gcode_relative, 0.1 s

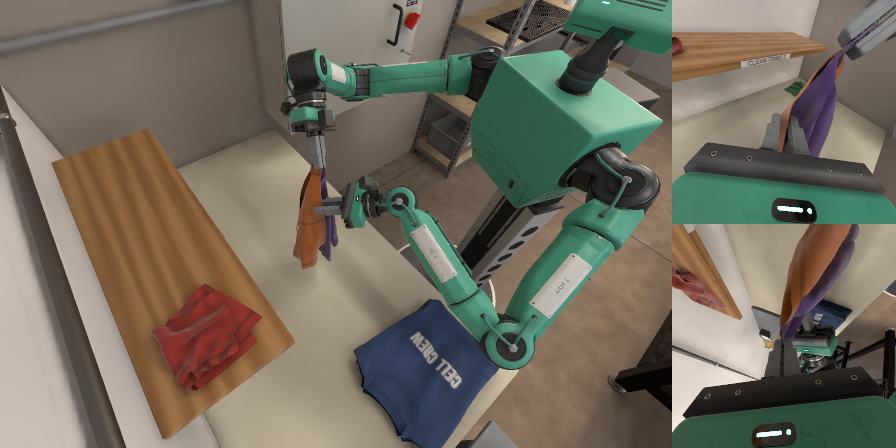R 657 -50 1255, 6 70 -71, -75 -44 -50, 3. L 668 -9 1145, 83 -44 -34, -47 -88 0, 13. Base. Camera 818 473 1776, -22 -54 -81, -95 31 5

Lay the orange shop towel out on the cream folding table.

T1 G91 G1 X0.0 Y0.0 Z0.0 A0.0 B0.0 C0.0 S0.5
T2 G91 G1 X-0.2 Y-0.7 Z-5.4
